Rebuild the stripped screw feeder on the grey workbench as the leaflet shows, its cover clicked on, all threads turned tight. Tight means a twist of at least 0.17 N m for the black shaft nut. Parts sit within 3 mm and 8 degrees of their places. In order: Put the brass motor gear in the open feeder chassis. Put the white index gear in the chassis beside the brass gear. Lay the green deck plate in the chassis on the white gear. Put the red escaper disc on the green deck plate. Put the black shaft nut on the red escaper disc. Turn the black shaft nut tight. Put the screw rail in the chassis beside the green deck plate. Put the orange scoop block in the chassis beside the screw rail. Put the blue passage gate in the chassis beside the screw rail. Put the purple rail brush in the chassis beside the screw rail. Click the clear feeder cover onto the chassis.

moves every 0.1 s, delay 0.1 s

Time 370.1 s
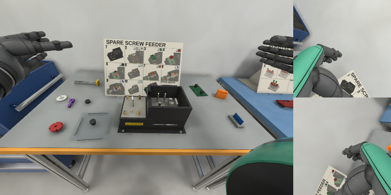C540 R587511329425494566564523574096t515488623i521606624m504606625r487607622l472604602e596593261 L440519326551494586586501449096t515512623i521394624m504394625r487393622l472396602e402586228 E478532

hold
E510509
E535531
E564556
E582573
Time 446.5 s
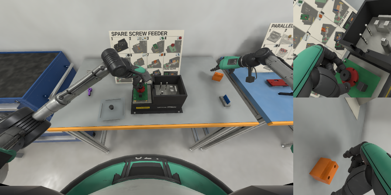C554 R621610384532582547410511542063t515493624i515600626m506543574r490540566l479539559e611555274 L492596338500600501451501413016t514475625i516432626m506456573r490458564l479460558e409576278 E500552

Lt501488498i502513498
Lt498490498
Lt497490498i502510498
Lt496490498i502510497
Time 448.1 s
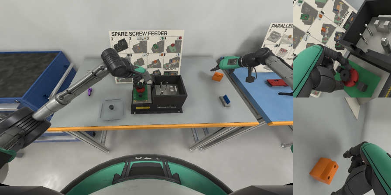C554 R621610384532582547410511542063t515493624i515600626m506543574r490540566l479539559e611555274 L492596338500600501451501413005t499468625i531439626m506456573r490458564l479460558e409576278 E500552

Lt514506500i486495500
Lt509499499i492502499
Lt504492499i498508499
Lt501488498i501513498
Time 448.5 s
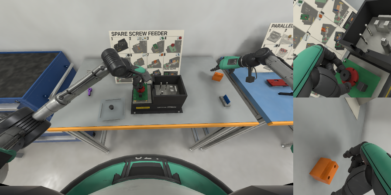C554 R621610384532582547410511542063t515493624i515600626m506543574r490540566l479539559e611555274 L492596338500600501451501413015t515475625i515432626m506456573r490458564l479460558e409576278 E500552

Lt498489498i501512498
hold
Lt498490498i503510497
Lt497490498i504511497
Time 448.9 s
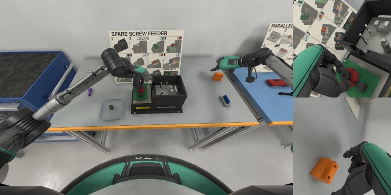C554 R621610384532582547410511542063t515493624i515600626m506543574r490540566l479539559e610555274 L492596338500600501451501413009t514471624i515437626m506456573r490458564l479460558e409576278 E500552

Lt495489498i505511497
Lt495488498i505512497
Lt496487498i504513497
Lt498487498i503513496
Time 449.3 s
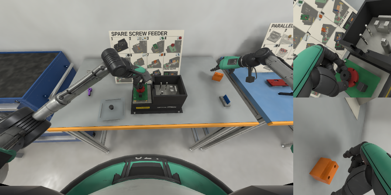C554 R621610384532582547410511542063t515493624i515600626m506543574r490540566l479539559e611555274 L492596338500600501451501413007t508469625i523438626m506456573r490458564l479460558e409576278 E500552

Lt499487498i500513496
Lt495498500i503504500
Lt495501500i504501500
Lt494503500i504499500
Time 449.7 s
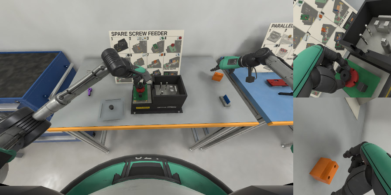C554 R621610384532582547410511542063t515493624i515600626m506543574r490540566l479539559e610555274 L492596338500600501451501413001t502465625i529441626m506456573r490458564l479460558e409576278 E500552

Lt499505500i501497499
Lt505508500i494493500
Lt513508500i487492500
Lt516507500i485494500
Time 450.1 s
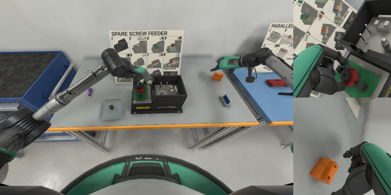C554 R621610384532582547410511542063t515493624i515600626m506543574r490540566l479539559e611555274 L492596338500600501451501413010t502471625i527436626m506456573r490458564l479460558e409576278 E500552

Lt512502499i490499499
Lt506495499i496506499
Lt502489498i500511498
Lt501487498i502513498
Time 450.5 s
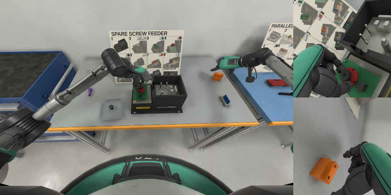C554 R621610384532582547410511542063t515493624i515600626m506543574r490540566l479539559e611555274 L492596338500600501451501413011t516472624i515435625m506456573r490458564l479460558e409576278 E500552

Lt498490498
Lt497490498
Lt496490498i503511497
Lt495489498i504511497
Lt495488498i505512497
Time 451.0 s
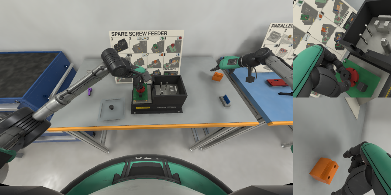C554 R621610384532582547410511542063t515493624i515600626m506543574r490540566l479539559e611555274 L492596338500600501451501413009t513470625i517437626m506456573r490458564l479460558e409576278 E500552

Lt496487498i505513497
Lt497487498
Lt499487498i501514496
Lt500488498
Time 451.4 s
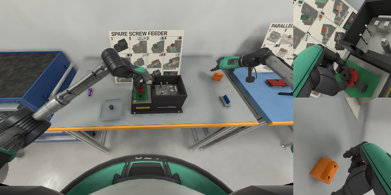C554 R621610384532582547410511542063t515493624i515600626m506543574r490540566l479539559e611555274 L492596338500600501451501413004t506467625i525439626m506456573r490458564l479460558e409576278 E500552

Lt495500500i503502499
Lt494503500i505499500
Lt496504500i503498500
Lt502507500i497495500
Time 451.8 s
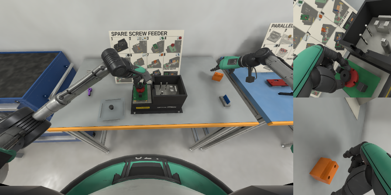C554 R621610384532582547410511542063t515493624i515600626m506543574r490540566l479539559e610555274 L492596338500600501451501413002t500466624i530441626m506456573r490458564l479460558e409576278 E500552

Lt510508500i490492500
Lt515508500i485493500
Lt514504500i488497500
Lt508498499i493503499
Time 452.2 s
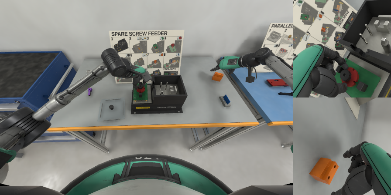C554 R621610384532582547410511542063t515493624i515600626m506543574r490540566l479539559e611555274 L492596338500600501451501413014t508474625i522433626m506456573r490458564l479460558e409576278 E500552

Lt504491498i499509498
Lt501487498i501513498
Lt498490498i502511498
hold
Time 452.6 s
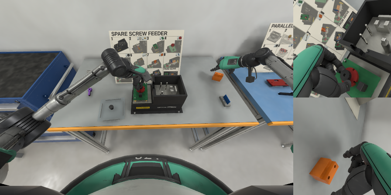C554 R621610384532582547410511542063t515493624i515600626m506543574r490540566l479539559e611555274 L492596338500600501451501413010t516471624i515436625m506456573r490458564l479460558e409576278 E500552

Lt497490498i503511497
Lt496489498i504511497
Lt496488498i505512497
Lt496487498i505512497
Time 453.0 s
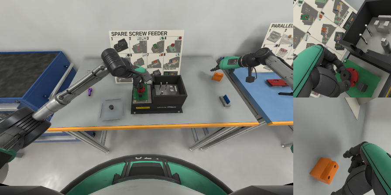C554 R621610384532582547410511542063t515493624i515600626m506543574r490540566l479539559e611555274 L492596338500600501451501413009t513470624i518437626m506456573r490458564l479460558e409576278 E500552

Lt496487498i503513496
Lt498487498i502514496
Lt500487498
Lt496499500i503503500
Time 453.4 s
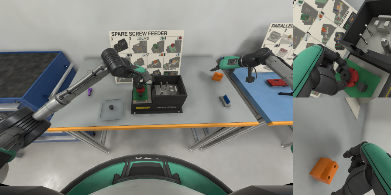C554 R621610384532582547410511542063t515493624i515600626m506543574r490540566l479539559e611555274 L492596338500600501451501413003t505466624i526439626m506456573r490458564l479460558e409576278 E500552

Lt495502500i504500500
Lt495504500i503499500
Lt499506500i499496499
Lt507508500i493493500
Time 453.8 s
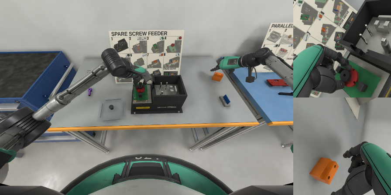C554 R621610384532582547410511542063t515493624i515600626m506543574r490540566l479539559e611555274 L492596338500600501451501413003t499466624i531440626m506456573r490458564l479460558e409576278 E500552

Lt514508500i487492500
Lt516506500i486495500
Lt511501500i491501500
Lt505494499i497507499
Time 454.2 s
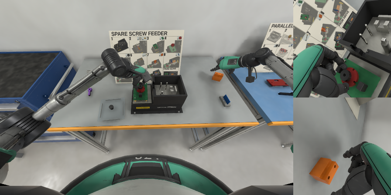C554 R621610384532582547410511542063t515493624i515600626m506543574r490540566l479539559e611555274 L492596338500600501451501413015t511475625i519432626m506456573r490458564l479460558e409576278 E500552

Lt501488498i500512498
Lt498488498i501512498
Li501511497
Lt497490498i503511497
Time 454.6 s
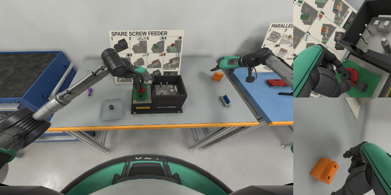C554 R621610384532582547410511542063t515493624i515600626m506543574r490540566l479539559e611555274 L492596338500600501451501413010t516471624i515436626m506456573r490458564l479460558e409576278 E500552

Lt496490498i504511497
Lt495489498i505511497
Lt496488498i505512497
Lt497487498i504513497
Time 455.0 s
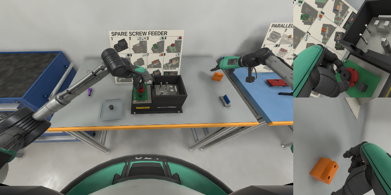C554 R621610384532582547410511542063t515493624i515600626m506543574r490540566l479539559e611555274 L492596338500600501451501413008t511470625i519437626m506456573r490458564l479460558e409576278 E500552

Lt498487498i503513496
Lt500487498i501514496
Lt496499500i503504499
Lt496502501i503501500
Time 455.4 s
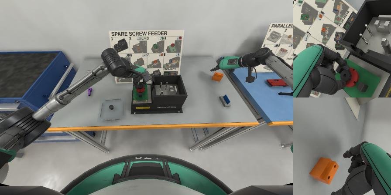C554 R621610384532582547410511542063t515493624i515600626m506543574r490540566l479539559e610555274 L492596338500600501451501413001t503464624i527440626m506456573r490458564l479460558e409576278 E500552

Lt495504501i504499500
Lt498504500i502498500
Lt505507500i496494500
Lt512509500i488492500
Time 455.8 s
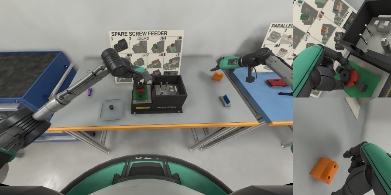C554 R621610384532582547410511542063t515493624i515600626m506543574r490540566l479539559e611555274 L492596338500600501451501413004t498467625i531440626m506456573r490458564l479460558e409576278 E500552

Lt516508500i485493500
Lt513503499i489498499
Lt507496499i495505499
Lt502490498i499511498
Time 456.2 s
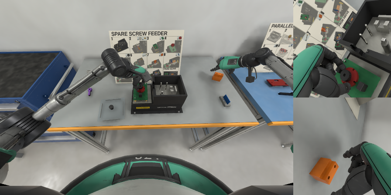C554 R621610384532582547410511542063t515493624i515600626m506543574r490540566l479539559e611555274 L492596338500600501451501413016t515475624i516432625m506456573r490458564l479460558e409576278 E500552

Lt500487498i501513498
Lt498489498
Lt497490498i502510498
Lt497490498i504510497
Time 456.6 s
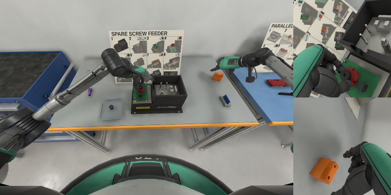C554 R621610384532582547410511542063t515493624i515600626m506543574r490540566l479539559e611555274 L492596338500600501451501413010t515471624i515437626m506456573r490458564l479460558e409576278 E500552

Lt497489498i505511497
Lt497488498i505511497
Lt497487498i504512497
Lt498487498i503513497
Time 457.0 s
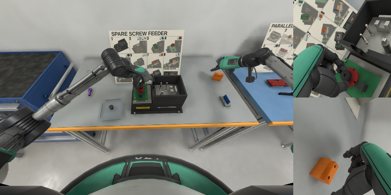C554 R621610384532582547410511542063t515493624i515600626m506543574r490540566l479539559e611555274 L492596338500600501451501413007t509469624i521438626m506456573r490458564l479460558e409575278 E500552

Lt500488499i502513497
Lt501489499i500513497
Lt497501500i503502499
Lt495504500i504499499
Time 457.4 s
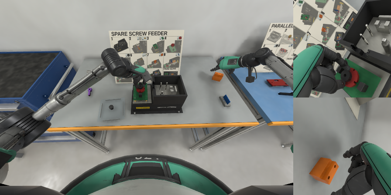C554 R621610384532582547410511542063t515493624i515600626m506543574r490540566l479539559e611555273 L492596338500600501451501413000t503464624i528441626m506456573r490458564l479460558e409575278 E500552

Lt496505500i503498499
Lt501507500i499495500
Lt509508500i491493500
Lt515508500i486493500
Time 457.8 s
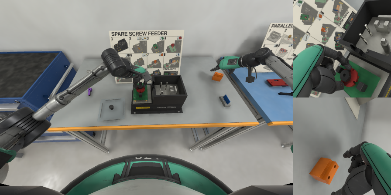C554 R621610384532582547410511542063t515493624i515600626m506543574r490540566l479539559e611555274 L492596338500600501451501413005t499468624i531439625m506456573r490458564l479460558e409576278 E500552

Lt514506500i486495500
Lt509499500i492501500
Lt504492499i498508499
Lt501487498i501513498
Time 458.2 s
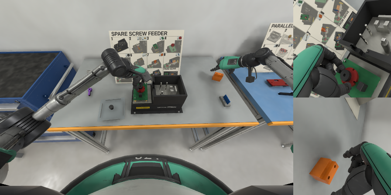C554 R621610384532582547410511542063t515493624i515600626m506543574r490540566l479539559e611555274 L492596338500600501451501413016t515476624i515432626m506456573r490458564l479460558e409576278 E500552

Lt499489498i502512498
Lt498490498
Lt497490498i503510497
Lt496489498i503511497
